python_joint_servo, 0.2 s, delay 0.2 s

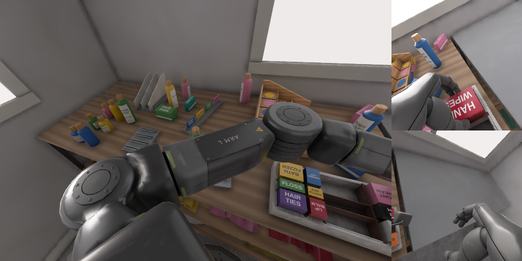R joints 101 58 -58 103 -114 105 -127, 514 -341 282, 0 1 -100, 94 -34 -1, 56, tips 15 11 124, 24 82 125, 6 82 125, -10 40 66, -21 39 59. L joints 95 -13 -92 61 50 -85 111, 590 -158 69, 12 -22 -97, -87 -49 0, 50, tips 16 -13 125, 24 -77 125, 6 -78 126, -10 -43 56, -22 -41 51. Torso joints 209. Base. Head 52 40. Camera 109 64 498, 39 60 -70, 78 -62 -10
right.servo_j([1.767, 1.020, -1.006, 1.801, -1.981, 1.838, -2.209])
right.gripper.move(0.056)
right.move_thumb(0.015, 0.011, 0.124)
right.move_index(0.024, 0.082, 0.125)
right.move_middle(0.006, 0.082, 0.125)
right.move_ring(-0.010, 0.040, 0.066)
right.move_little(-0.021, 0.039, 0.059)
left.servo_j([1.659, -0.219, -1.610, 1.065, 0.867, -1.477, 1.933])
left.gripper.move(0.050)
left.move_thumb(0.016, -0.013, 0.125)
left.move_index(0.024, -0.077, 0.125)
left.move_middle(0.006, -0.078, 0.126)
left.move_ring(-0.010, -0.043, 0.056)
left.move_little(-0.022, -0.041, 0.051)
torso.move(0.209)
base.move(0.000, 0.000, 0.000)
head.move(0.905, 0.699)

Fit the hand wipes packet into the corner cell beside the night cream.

right.move_little(-0.022, 0.039, 0.059)
left.servo_j([1.662, -0.219, -1.608, 1.063, 0.868, -1.478, 1.931])
left.gripper.move(0.055)
left.move_thumb(0.015, -0.009, 0.125)
left.move_index(0.024, -0.081, 0.125)
left.move_middle(0.006, -0.081, 0.126)
left.move_ring(-0.011, -0.042, 0.056)
left.move_little(-0.021, -0.041, 0.051)
head.move(0.903, 0.699)
